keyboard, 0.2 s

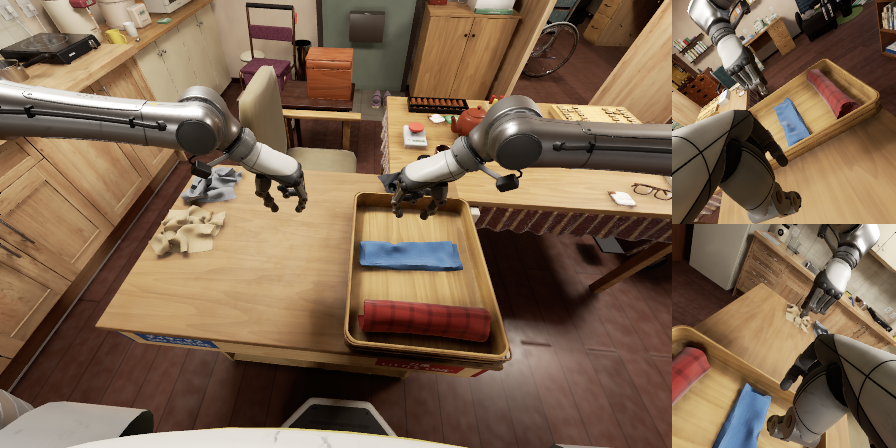R 162 436 384, 0 100 -1, -99 0 15, 21, tips 14 25 134, 16 77 135, 7 47 80, -11 43 71. L -108 435 402, 0 100 0, -100 0 -2, 21, tips 14 -25 134, 17 -77 135, 7 -47 80, -11 -43 71. Base. Camera 638, 0 78 63, 100 0 0

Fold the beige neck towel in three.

B 0 62 0.0
